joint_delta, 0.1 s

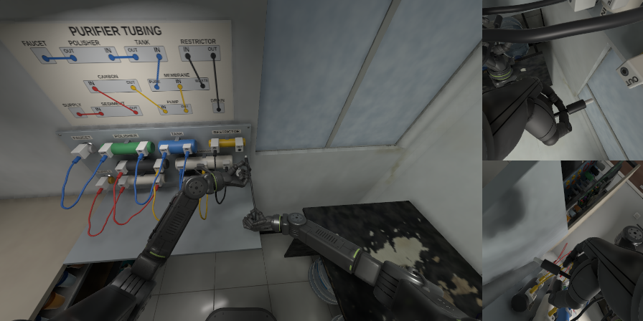R joints 23 34 -60 80 141 -36 150, 475 -26 109, 76 64 -7, -64 73 -25, 14, tips 14 21 91, 14 58 91, 6 36 62, -9 34 55, -18 33 49. L joints 18 13 -24 105 69 -48 150, 540 -29 342, 52 -73 45, -4 50 86, 0, tips 15 -33 90, 16 -47 92, 6 -38 53, -8 -36 47, -18 -35 43. Torso joints 851. Base. Head 0 44. Camera 136 -1 745, 72 0 -69, 0 -100 0

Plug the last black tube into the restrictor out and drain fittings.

R500501500502500501501494t500504500i500495500m500500500r500500500l501499501 L500500500500500500501500t505474475i507528473m500500500r500500500l500500500 B500500500 E500500
